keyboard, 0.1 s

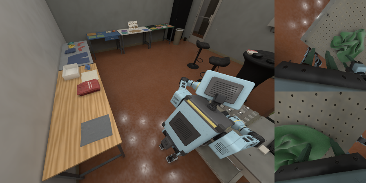R 976 1191 582, 0 100 0, -46 0 -89, 62. L 854 1035 794, 1 100 0, 82 0 -57, 34. Base. Camera 1187, 0 72 69, 100 0 0

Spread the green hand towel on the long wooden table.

R> d1 w2 x8
